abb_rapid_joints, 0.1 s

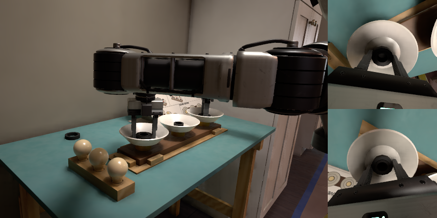R joints 77 16 -67 47 67 -95 154, 598 -166 79, 0 0 -100, -81 59 0, 55. L joints 88 39 -94 86 -91 84 -157, 504 202 78, 0 0 -100, -39 -92 0, 55. Torso joints 333. Base. Camera -144 591 367, 79 -56 -25, -57 -82 6
T_ROB_R: MoveAbsJ [76.9,15.6,-66.9,47.3,67.5,-95.4,154.1], vmax, fine, tool0;
T_ROB_R: g_MoveTo 54.8;
T_ROB_L: MoveAbsJ [87.6,39.4,-93.9,85.6,-91.3,84.5,-156.6], vmax, fine, tool0;
T_ROB_L: g_MoveTo 54.7;
Set_torso [333.0];
Set_base [0.0,0.0,0.0];

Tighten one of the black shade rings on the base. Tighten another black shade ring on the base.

T_ROB_R: g_MoveTo 69.8;
T_ROB_L: g_MoveTo 69.7;
Set_base [-0.1,0.0,0.0];
